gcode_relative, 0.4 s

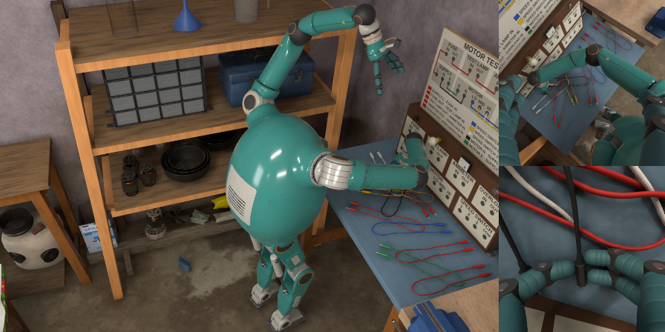R 572 -139 1, 9 10 -99, -34 94 6, 10, tips 0 -16 130, 12 10 131, -12 13 131. L 283 -174 612, 26 -46 -85, -93 -34 -11, 126, tips 0 75 145, 12 -74 147, -12 -74 147. Base. Camera -809 -997 1350, 41 63 -66, 84 -54 0

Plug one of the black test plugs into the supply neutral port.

T1 G91 G1 X0.0 Y0.0 Z0.0 A0.0 B0.0 C0.0 S0.0
T1 M100 (thumb) 0.0 14.0 -7.2
T1 M100 (index) 0.0 -8.0 -5.0
T1 M100 (middle) 0.0 -11.0 -5.8
